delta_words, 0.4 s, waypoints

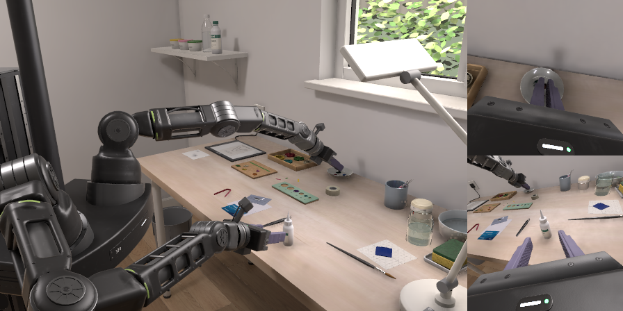R 75 557 986, 55 39 73, 80 0 -60, 58. L 388 596 1554, 67 65 35, 46 0 -89, 7. Camera 636, -1 33 95, 100 3 0

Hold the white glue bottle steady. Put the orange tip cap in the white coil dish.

R right 0 L down 15 away 2 tipaway 0 open 1
